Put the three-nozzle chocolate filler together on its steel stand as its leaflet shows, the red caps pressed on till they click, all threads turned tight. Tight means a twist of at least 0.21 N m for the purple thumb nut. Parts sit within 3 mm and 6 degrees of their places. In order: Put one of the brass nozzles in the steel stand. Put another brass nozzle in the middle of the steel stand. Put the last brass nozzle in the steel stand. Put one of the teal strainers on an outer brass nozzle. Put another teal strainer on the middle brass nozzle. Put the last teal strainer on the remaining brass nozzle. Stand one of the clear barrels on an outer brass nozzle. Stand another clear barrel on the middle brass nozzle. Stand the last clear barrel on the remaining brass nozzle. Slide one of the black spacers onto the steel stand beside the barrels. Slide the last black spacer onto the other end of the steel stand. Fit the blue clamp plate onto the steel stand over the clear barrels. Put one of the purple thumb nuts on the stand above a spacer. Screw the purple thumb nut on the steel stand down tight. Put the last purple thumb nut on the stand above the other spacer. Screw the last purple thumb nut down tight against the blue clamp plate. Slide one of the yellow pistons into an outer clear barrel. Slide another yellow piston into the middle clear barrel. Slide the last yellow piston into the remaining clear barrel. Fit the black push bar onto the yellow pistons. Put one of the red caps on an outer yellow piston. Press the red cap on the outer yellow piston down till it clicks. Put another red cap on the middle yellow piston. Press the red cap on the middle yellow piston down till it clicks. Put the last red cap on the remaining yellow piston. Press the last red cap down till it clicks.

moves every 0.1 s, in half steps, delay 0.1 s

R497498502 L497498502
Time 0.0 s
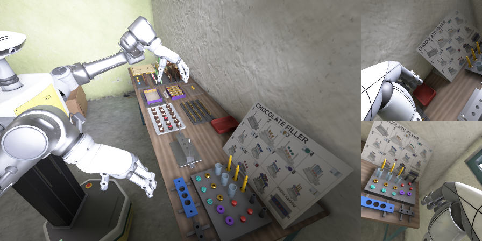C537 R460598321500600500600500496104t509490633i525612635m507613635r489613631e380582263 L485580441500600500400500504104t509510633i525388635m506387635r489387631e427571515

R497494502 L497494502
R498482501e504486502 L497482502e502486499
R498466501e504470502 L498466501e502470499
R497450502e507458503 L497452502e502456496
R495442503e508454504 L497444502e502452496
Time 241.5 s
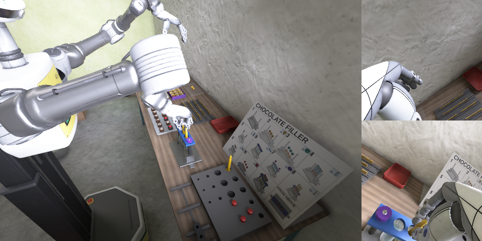C537 R495630416506600503597494522004t517539635i527560637m507559635r489546560e485529341 L487554500500600500406500467104t509510633i525388635m506387635r489387631e396546535

Rt499495500i499505499m500506500r500500501
Rt499493499i500513499m500511500r500498505
Rt499495499i500511498m500512500r500497507
Ri499506498m500508500r500497507
Ri500498499m500501500r500499506
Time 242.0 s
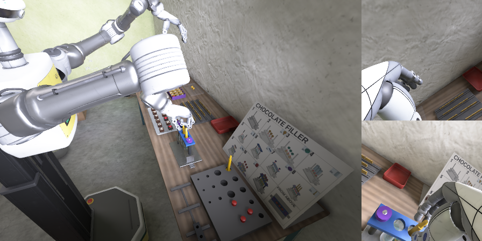C537 R495630416506600503597494522021t516533634i526571636m507569635r489544564e485529341 L487554500500600500406500467104t509510633i525388635m506387635r489387631e396546535

Ri500496500m500497500r500500504
Ri500497501
hold
Rr500500501
hold
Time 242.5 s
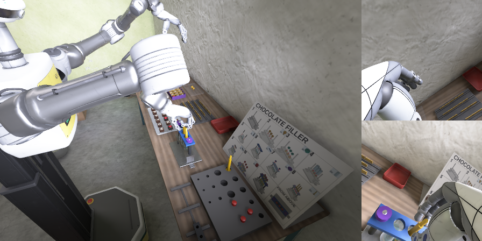C537 R495630416506600503597494522020t516533634i525569635m507568635r489543570e485529341 L487554500500600500406500467104t509510633i525388635m506387635r489387631e396546535

R501484497t500499500i500501500m500501500
R504458495500502500500
R511438488500504500500
R522432480500506500500
R542442469498508501500
R563460457499512503500
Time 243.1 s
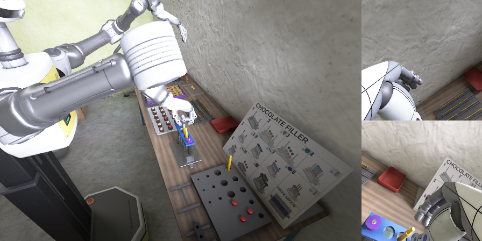C537 R498620414506600503598493519022t515532634i525570635m507569635r489543571e483523336 L486554501500600500406500467104t509510633i525388635m506387635r489387631e396546535

R579484446499516503500
R590506436499518503500
R591524435499520503500
R592536437499520503500e508532473
R589546439499520503500e510536483
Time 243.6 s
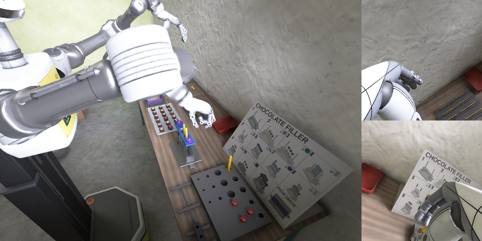C537 R517617401503600501600497506022t515532634i525570635m507569635r489543571e482524323 L487554500500600500406500467104t509510633i525388635m506387635r489387631e396546535

R586552441499518503500e513544491
R581558442498518501500e515550497
R576560448500516500500e516552501
R561556458500512500500
R540546470500508500500
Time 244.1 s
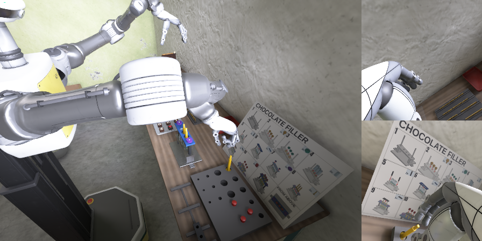C537 R539631386500600500599500490022t515532634i525570635m507569635r489543571e484534319 L487554500500600500406500467104t509510633i525388635m506387635r489387631e396546535

R520530484499506498500
R507514493
hold
R497498499502500499500
hold
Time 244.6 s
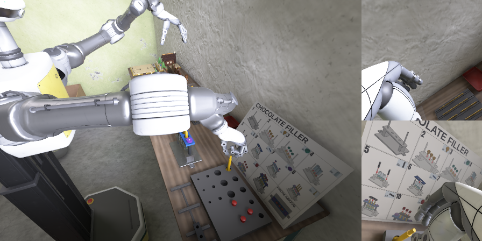C537 R546638381500600500599500485022t515532634i525570635m507569635r489543571e486539320 L487554500500600500406500467104t509510633i525388635m506387635r489387631e396546535

hold
hold
hold
R497496502
hold
hold
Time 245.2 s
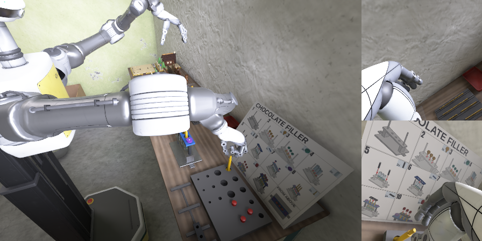C537 R545638382500600500599500485022t515532634i525570635m507569635r489543571e486539320 L487554500500600500406500467104t509510633i525388635m506387635r489387631e396546535

hold
R497506499
R497512499
R497520499
R499524498
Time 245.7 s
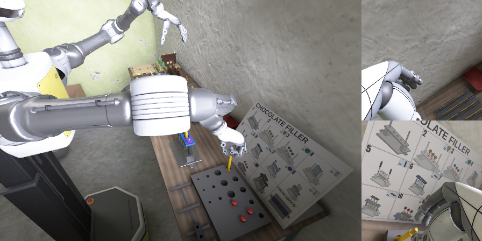C537 R545639382500600500599500485022t515532634i525570635m507569635r489543571e486540320 L487554500500600500406500467104t509510633i525388635m506387635r489387631e396546535

R496528498
R496526498
R497522499
R499520498
R499514498
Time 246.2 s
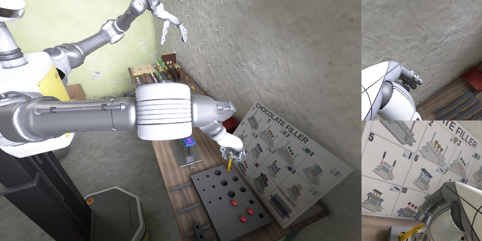C537 R545646382500600500599500485022t515532634i525570635m507569635r489543571e487544322 L487554500500600500406500467104t509510633i525388635m506387635r489387631e396546535

R499508498
R497502499
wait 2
Rt500501500i500498500m500499500
Rt501504500i500495500m500496500
hold
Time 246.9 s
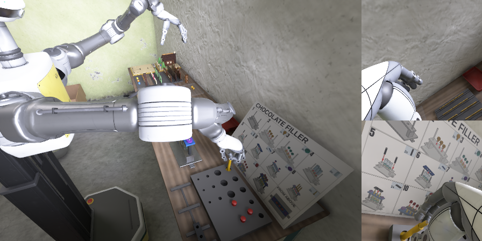C537 R545648382500600500599500485021t515532634i525569635m507569635r489543571e487545322 L487554500500600500406500467104t509510633i525388635m506387635r489387631e396546535

Ri500495500m500496500
Rt500503500i500495500m500496500
Ri500495500m500496501
Rt500503501i500494500m500496501
Rt500503501i500494500m500495500
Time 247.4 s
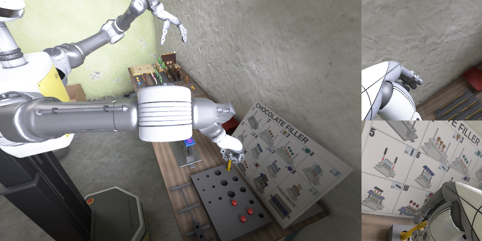C537 R545648382500600500599500485010t516536634i526562636m507564635r489543571e487545322 L487554500500600500406500467104t509510633i525388635m506387635r489387631e396546535

Rt501504500i500494499m500494499
Rt500502499i500498499m500498499
Rt501508497i499497498m500497498r500500499
Rt501514495i498496498m499495497r500500497
Rt502516495i498494498m499494497
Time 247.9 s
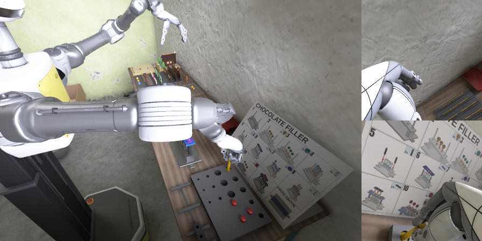C537 R545648382500600500599500485005t516537635i526557636m507559636r489543571e487545322 L487554500500600500406500467104t509510633i525388635m506387635r489387631e396546535

Rt501515496i498493498r500500497
R497492499t501513496m500493497r500500497
R497472499t501512496r500500497
R499450498t501512496i498493497r500501497
R497430499t501512495r500501497
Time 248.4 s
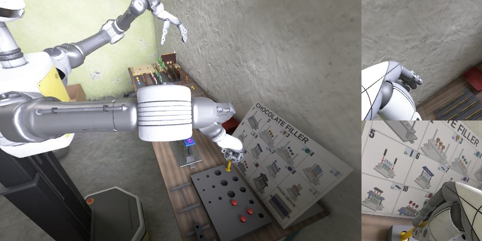C537 R545647382500600500599500485001t517541634i526557636m506559635r489543567e487544322 L487554500500600500406500467104t509510633i525388635m506387635r489387631e396546535

R493422500t500513495r500501497
R482422512500496500500t500513495r500501497
R465426524500492500500t500513496
R447430539500490500500t500513496r500501498e490456510
R433432548499488498500t500513496r500501499e489452520
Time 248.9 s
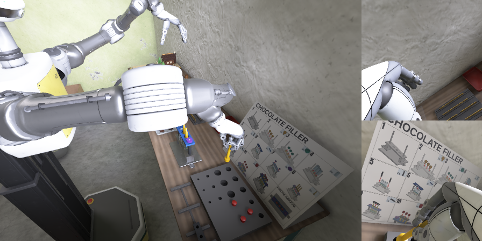C537 R542628384501600501599499488001t517540634i525557635m507559635r489545562e484534318 L487554500500600500406500467104t509510633i525388635m506387635r489387631e396546535

R425438556499486498500t500513496r500501499
R423442558500484500500t500513496
R420446557500484500500t500513495
R420448557500484500500t500513495
R420452560500486500500t500513495
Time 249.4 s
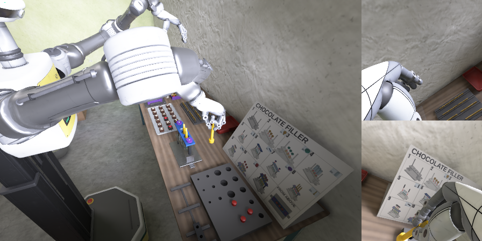C537 R524613398502600501600498500001t517540634i525557635m507559635r489546560e481522322 L487554500500600500406500467104t509510633i525388635m506387635r489387631e396546535

R418454561500484500500t500512496
R416458562500484500500t499512496
R415462560500484500500t499512496e491470550
R419470558500484500500t499513496e491474554
R427482552500486500500t499513496e493482551
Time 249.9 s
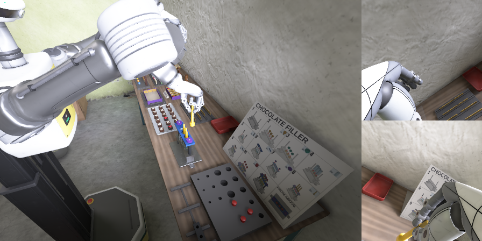C537 R504602414503600501599497514001t517540634i525557635m507559635r489546560e479514332 L487554500500600500406500467104t509510633i525388635m506387635r489387631e396546535

R447498536500490500500t499513496i499494498
R469514521500494500500t499513496
R487540506t499513496
R494562499t499512495
R499562496t498510496i498495498m500494497
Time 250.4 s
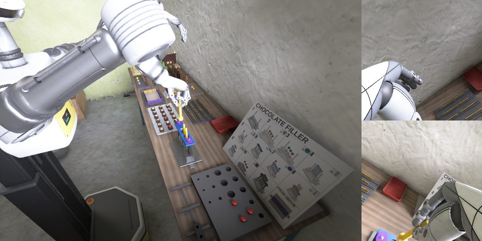C537 R492603423504600500598496521001t517540634i526557635m507559636r489546560e478512342 L486554501500600500406500467104t509510633i525388635m506387635r489387631e397546535

R499548498t498508497i499496498m500495497
R498526497t498508497
R498508497t498509498
Rt498509498
Rt498509497i499497499
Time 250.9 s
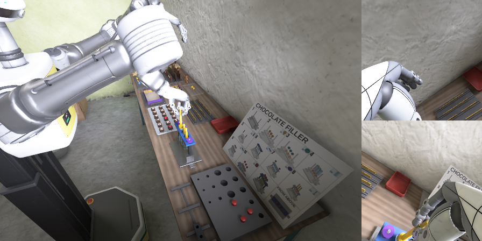C537 R492614423503600501598496521002t517540634i526557635m507559635r489546560e481518345 L487554501500600500406500467104t509510633i525388635m506387635r489387631e396546535

Rt498509497
Rt498509497
Rt498508497
R499500496t498508497
Rt498508497
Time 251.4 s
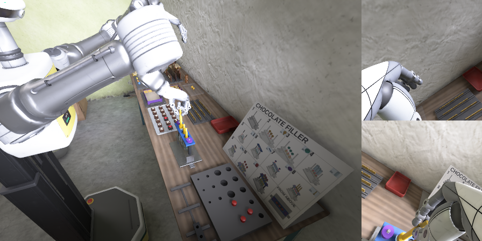C537 R493614423504600501598496521002t517540634i526557635m507560635r489546560e481519345 L487554501500600500406500467104t509510633i525388635m506387635r489387631e396546535

Rt498508498
Rt498508498
Rt498509498
Rt498509497
R499498498t498509497
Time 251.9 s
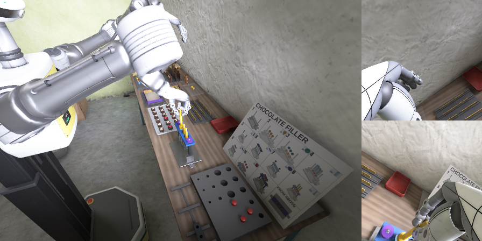C537 R493614423504600501598496521002t517540634i526557635m507560635r489546560e481519344 L487554500500600500406500467104t509510633i525388635m506387635r489387631e396546535

R500500500499500498500t498509497
R500500500t498508497
R500502500499500498500t498508497
R499506498t498508497
R499510498t498508497
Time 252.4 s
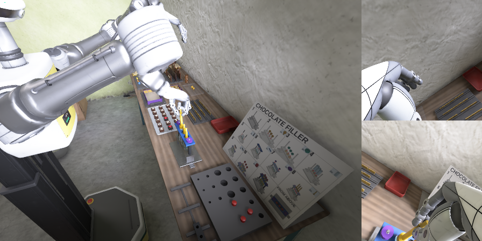C537 R493614424504600500598496521002t517540634i526557635m507560635r489546560e481519346 L487554501500600500406500467104t509510633i525388635m506387635r489387631e396546535

R498510497t498508497
R498508497t498508498
R496508498t498508498
R497508499t498509497
R499508498t498509497
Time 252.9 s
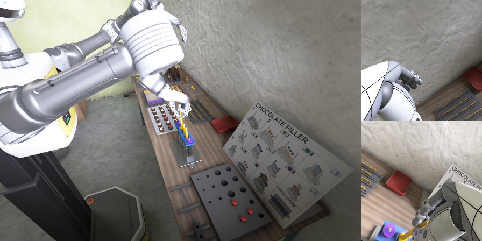C537 R493617424504600500598496521002t517540634i526557635m507560635r489546560e482521347 L487554500500600500406500467104t509510633i525388635m506387635r489387631e396546535

Rt498509497
R498502497t498508497
Rt498508497
Rt497508497
Rt497508497
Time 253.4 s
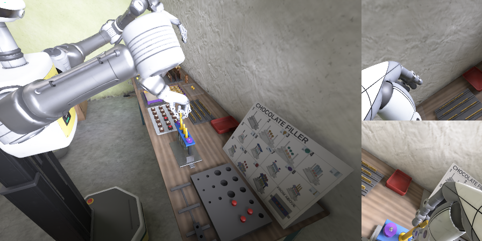C537 R493619424504600500598496521002t517540634i526557635m507560635r489546560e482521347 L487554500500600500406500467104t509510633i525388635m506387635r489387631e396546535

Rt497509497m500495498
Rt497509497
R499502498t497509497
R499510498t497508498m499495498
R498518497t497508498
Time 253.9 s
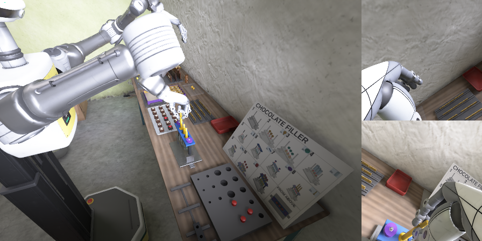C537 R493619424505600500598496521002t517540634i526557635m507560635r489546560e482522347 L487554500500600500406500467104t509510633i525388635m506387635r489387631e396546535

R498526497t497508498
R501528497t497509498i499496499
R501530497t497509497
R498528497t497509497
R498526497t497508497i498496498
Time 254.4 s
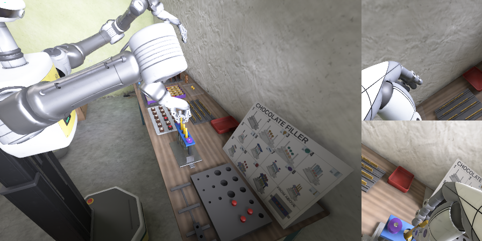C537 R493626424504600500598496521002t517540634i526557636m506560635r489546560e484526349 L487554501500600500406500467104t509510633i525388635m506387635r489387631e396546535

R498520497t497508497
R498514497t497508497
R498508497t497508498
Rt497508498
Rt497509497
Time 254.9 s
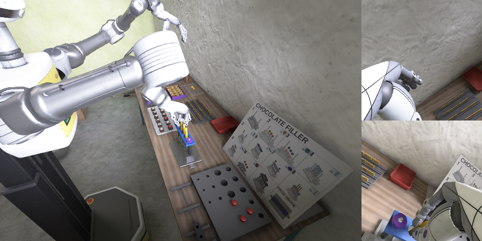C537 R493631424504600500598496521002t517540634i525557635m506559635r489546560e485530351 L487554501500600500406500467104t509510633i525388635m506387635r489387631e396546535

Rt497509497
Rt497509497
Rt498504499i500498499m500497499
Rt500499500i500499500m500499500
Ri500501500m500501500
Rt500499500
Ri500502500m500502500
Rt500499500
Rt499495500i500506500m500506500r500500501
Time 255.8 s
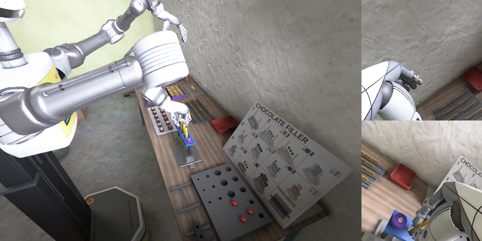C537 R493631424504600500598496521005t517539634i526559635m506561636r489546560e485530351 L487554501500600500406500467104t509510633i525388635m506387635r489387631e396546535

Rt499493500i500510500m500509500r500498505
Rt499495500m500507500r500499506
Rt500498500i500505500m500503500r500499506
Ri500501500m500499500r500499506
hold
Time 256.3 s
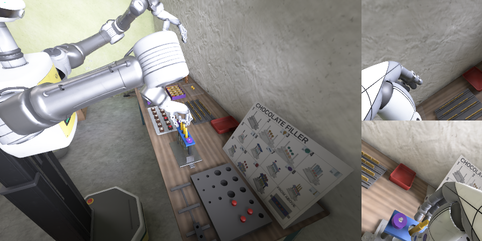C537 R493631424504600500598496521020t516533634i526569635m506569636r489545567e485530351 L487554501500600500406500467104t509510633i525388635m506387635r489387631e396546535

R499484498t500497500i500503500m500503500r500499503e496488501
R499462498t499494500i500506500m500507500
R500444493t499493500i500507500m500508500
R500440483i500505500
R504450463500498500500
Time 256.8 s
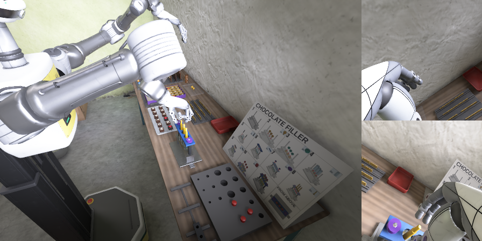C537 R493623423505600500598496521032t515527634i526575635m506575636r489543571e483525349 L487554501500600500406500467104t509510633i525388635m506387635r489387631e396546535

R509466438t500499500
R512484414501496502500t500499500
R515502398
R515516388499496503500e489502396
R516524385
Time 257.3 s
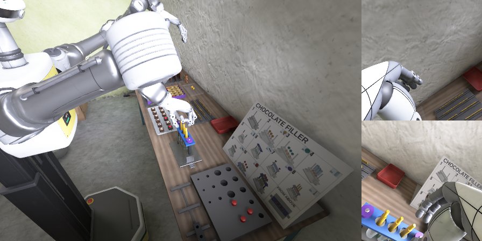C537 R495618407504600501597496524035t514525634i526576635m506577636r489543571e481519329 L487554500500600500406500467104t509510633i525388635m506387635r489387631e397546535

R515530388498496501500
R516536389
R518538391498498501500
R515540391498498501500e467522406
R514542393500496500500e463520414
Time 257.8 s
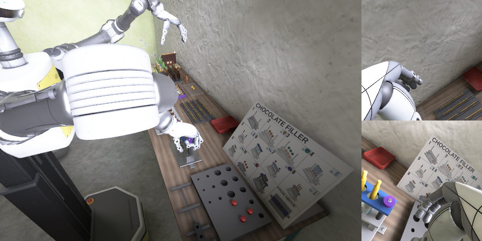C537 R500627376503600500596497527035t514525634i526576635m506577636r489543571e475523302 L487554500500600500406500467104t509510633i525388635m506387635r489387631e396546535

R514544393500496500500
R514546396499496503500
R514548396
R514550396500498500500e455534431
R514550396500498500500e455536434
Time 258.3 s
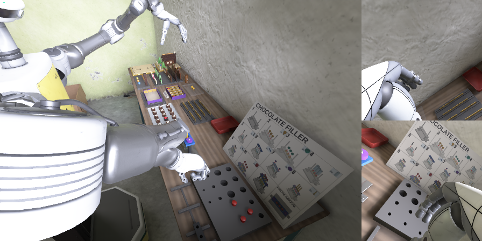C537 R503639349501600500595499530035t514525634i526576635m506577636r489543571e464529281 L487554500500600500406500467104t509510633i525388635m506387635r489387631e396546535

R515550398500496500500e455536441
R514552401e465530456
R514554403500498500500e472530466
R511550410498498501500e476526473
R510546426498498501500e490524485
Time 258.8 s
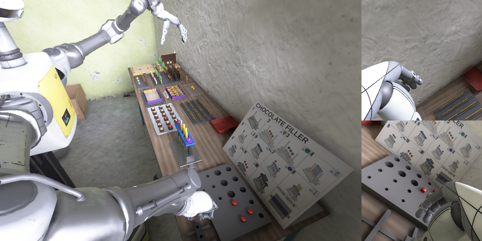C537 R507653324501600500595499532035t514525634i526576635m506577636r489543571e452537266 L487554500500600500406500467104t509510633i525388635m506387635r489387631e397546535

R507538447500498500500e497520492
R504524471e503516498
R499510488
hold
hold
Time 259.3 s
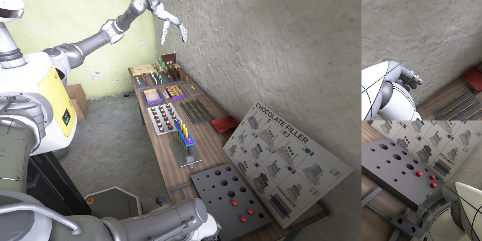C537 R509660314500600500594500534035t514525634i526576635m506577636r489543571e450542263 L487554500500600500406500467104t509510633i525388635m506387635r489387631e397546535

hold
hold
R497498502
R498498504
hold
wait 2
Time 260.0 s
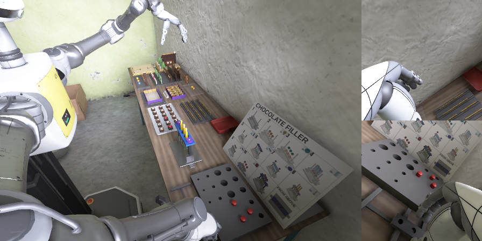C537 R509660314500600500594500533035t514525634i526576635m506577636r489543571e450542263 L487554500500600500406500467104t509510633i525388635m506387635r489387631e397546535

R497502502
R497508502
R497514502
R498518501
R498518501
R498514501
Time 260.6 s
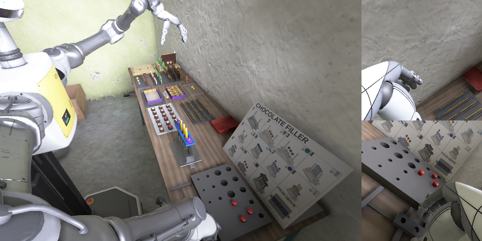C537 R508663314500600500594500533035t514525634i526576635m506577636r489543571e451544264 L487554500500600500406500467104t509510633i525388635m506387635r489387631e397546535

R496510501
R497506502
hold
hold
hold
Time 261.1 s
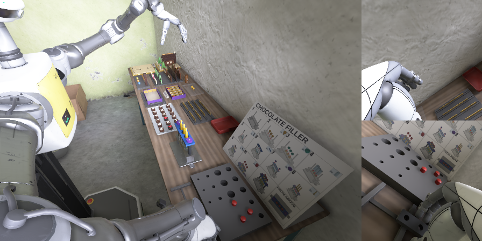C537 R508666315500600500594500533035t514525634i526576635m506577636r489543571e452546264 L487554500500600500406500467104t509510633i525388635m506387635r489387631e397546535

R497498499t501504500i500497500m500496500
Rt501505500i500495500m500495500
Rt501505500m500495500
Rt501504500i500495500m500494500
Rt501504500i500495500m500495500
Ri500495500m500494500
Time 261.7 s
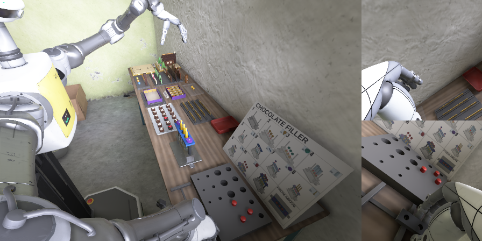C537 R508666314500600500594500533025t515530634i526571635m506571636r489543571e452546264 L487554500500600500406500467104t509510633i525388635m506387635r489387631e397546535

Rt500499500i500497500m500499499
Rt501510497i499496498m500495497r500500499
Rt502522493i498492497m500491496r500500497
Rt503530489i498488496m500487495
Rt503527490r500500497
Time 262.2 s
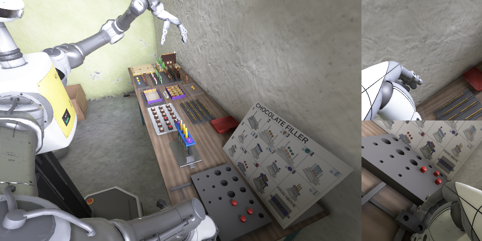C537 R508666314500600500594500533020t516532634i526568635m507568635r489543570e452546264 L487554500500600500406500467104t509510633i525388635m506387635r489387631e397546535

R498496501t502526490i498486495m499486494r500500497
R497486509t502526491r500500497
R495470521t502526491r500501497
R492454542497500499500t502526491r500501497
R489440566t502526490i498487496r500501497
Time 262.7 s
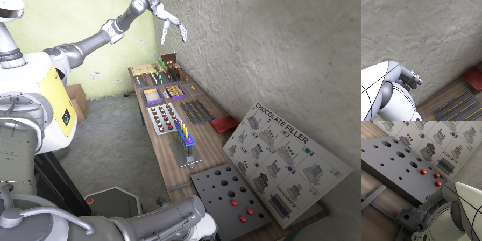C537 R508665316500600500594500534018t516533634i526568635m507568635r489544565e452545264 L487554500500600500406500467104t509510633i525388635m506387635r489387631e397546535

R487436584497500499500t502527490r500501497
R486436592497500499500t502527490
R485438595497500499500t502527490r500501498e536482538
R485440595496500498500t502527490r500502499e541480542
R485442595t502526490e546482553
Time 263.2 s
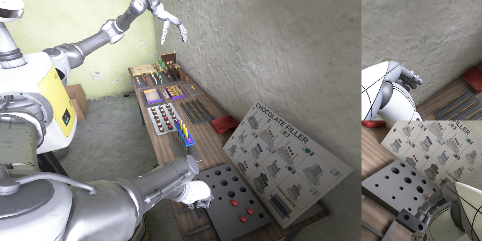C537 R506648336501600498594500533018t516533634i526568635m507567635r489545561e456540269 L487554500500600500406500467104t509510633i525388635m506387635r489387631e397546535

R485444595497500499500t502526490e547484555
R486444597497500499500t502526490
R485446598496500498500t502526490
R483448599496500498500t502526490
R484450601496498498500t502526490
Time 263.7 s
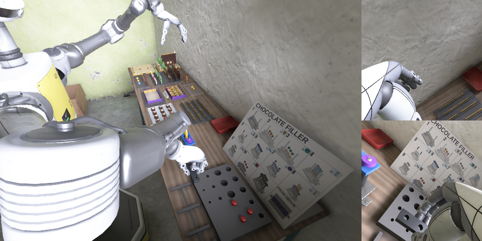C537 R503636358502600495594500533018t516533634i526568635m507567635r489547560e467535282 L487554500500600500406500467104t509510633i525388635m506387635r489387631e397546535

R484452601496498501500t502526490e546474592
R484454601497500499500t502526490
R484454601496500498500t502526490
R484458601496500498500t502526490
R484462603t502526490
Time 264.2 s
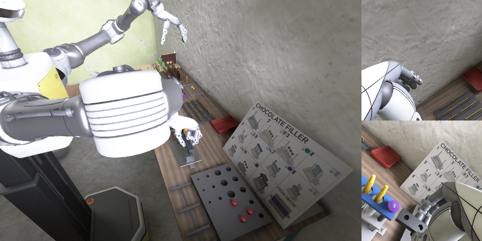C537 R500623386503600491594500533018t516533634i526568635m507567635r489547560e479530305 L487554500500600500406500467104t509510633i525388635m506387635r489387631e397546535

R485468605497500499500t502526490
R485478598496500498500t502526490e516490608
R486492585t502526490
R489506561499498498500t501526490
R493520536t501526490
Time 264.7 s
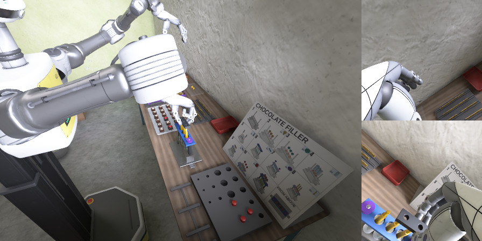C537 R497616411504599487594500533018t516533634i526568635m507567635r489547560e484527332 L487554501500600500406500467104t509510633i525388635m506387635r489387631e397546535

R497522514t501526490
Rt501526490
Rt501526490
Rt501526490
Rt501526490
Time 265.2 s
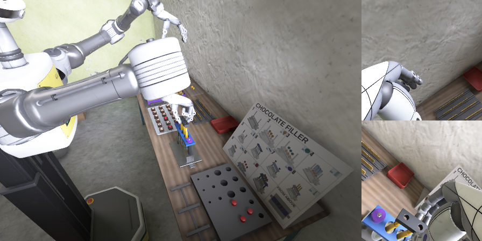C537 R496620417504599487594500534018t516533634i526568635m507567635r489547560e485529338 L487554500500600500406500467104t509510633i525388635m506387635r489387631e397546535

Rt501526490
Rt501526490
R498500494t501526490
Rt501526490
Rt501526490
Rt501526490
